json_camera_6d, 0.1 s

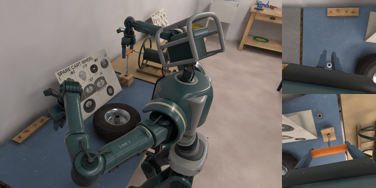R -89 -270 1465, -9 82 56, 40 -48 78, 100. L -341 133 906, -42 72 55, 52 -31 80, 17. Base. Camera 844, 10 -82 -56
{"right": {"position": [-0.089, -0.270, 1.465], "rotation": [-0.911, -0.295, 0.287, 0.402, -0.485, 0.777], "gripper": 0.100}, "left": {"position": [-0.341, 0.133, 0.906], "rotation": [-0.743, -0.622, 0.249, 0.523, -0.307, 0.795], "gripper": 0.017}, "base": [0.000, 0.000, 0.000]}

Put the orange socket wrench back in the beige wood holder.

{"right": {"position": [-0.091, -0.266, 1.467], "rotation": [-0.911, -0.297, 0.286, 0.402, -0.486, 0.776], "gripper": 0.090}, "left": {"position": [-0.341, 0.133, 0.906], "rotation": [-0.743, -0.622, 0.248, 0.523, -0.307, 0.795], "gripper": 0.017}, "base": [0.000, 0.000, 0.000]}
